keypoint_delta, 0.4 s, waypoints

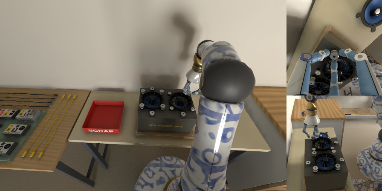R 267 495 503, 0 100 1, 4 1 -100, 29, tips 0 -23 146, 20 11 146, -19 11 146. Base. Camera 711, 0 73 69, 100 0 0

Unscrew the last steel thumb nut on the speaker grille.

R500503500500500490500499508t500502500i493497500m501499500 B500500500
